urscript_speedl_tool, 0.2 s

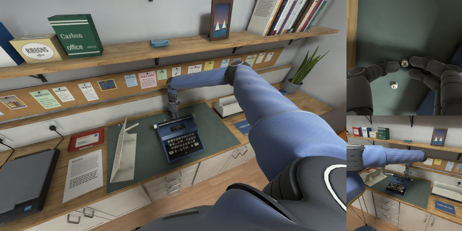R -14 818 773, -2 100 -2, 58 0 -82, 19, tips 0 -21 159, 15 20 160, -15 20 161. Base. Head -20 45. Camera 847, 0 71 70, 100 0 0

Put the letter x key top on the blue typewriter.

speedl(in_tool([-0.002, -0.005, -0.001, 0.01, 0.09, 0.75]), a=5)
rq_move(223)
set_thumb([0.000, 0.000, 0.000])
set_index([0.000, 0.000, 0.000])
set_middle([0.000, 0.000, 0.000])
set_base([0.000, 0.000, 0.00])
set_head([0.00, 0.00])
